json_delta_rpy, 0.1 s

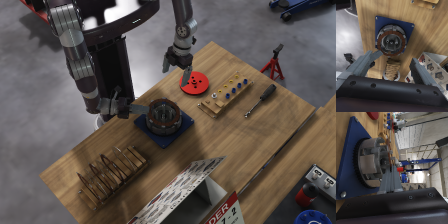R 396 -58 946, 57 81 -17, 10 14 99, 2. L 425 74 1110, 5 -27 -96, 98 19 0, 94. Base. Camera 1175 -439 2173, -48 30 -82, 56 83 -2

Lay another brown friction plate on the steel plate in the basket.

{"right": {"position": {"x": 0.0, "y": 0.0, "z": -2.6}, "rotation": {"roll": -0.1, "pitch": 0.2, "yaw": 0.5}, "grip": 0.00}}
